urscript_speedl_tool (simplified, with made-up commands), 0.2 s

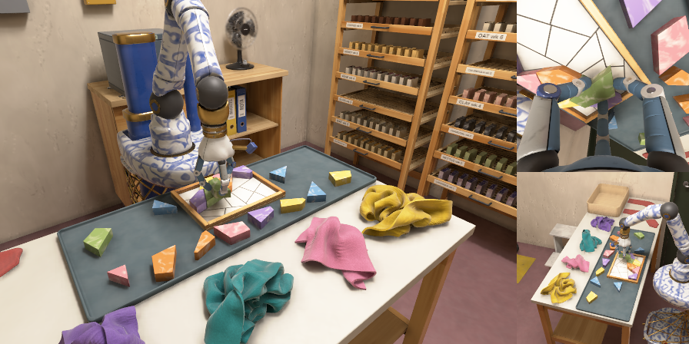R -108 452 756, 0 100 0, -57 0 -82, 37, tips 0 -28 146, 22 13 146, -23 13 146. Base. Camera 531, 0 48 88, 100 1 0

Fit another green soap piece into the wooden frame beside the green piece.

speedl(in_tool([0.100, -0.123, 0.030, -0.03, -0.04, -0.30]), a=5)
rq_move(216)
set_thumb([0.000, 0.000, 0.000])
set_index([0.000, 0.000, 0.000])
set_middle([0.000, 0.000, 0.000])
set_base([0.000, 0.000, 0.00])
